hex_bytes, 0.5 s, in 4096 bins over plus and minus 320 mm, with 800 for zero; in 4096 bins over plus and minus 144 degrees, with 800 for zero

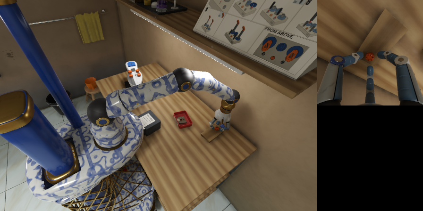R 375 764 563, 1 100 -1, -64 1 77, 40, tips 0 -27 147, 24 14 147, -25 14 147. Base. Camera 807, 1 72 70, 100 -1 0

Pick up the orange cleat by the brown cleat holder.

7FD802839800800800D108008207F77EC7F67F880C7F97FA800800800
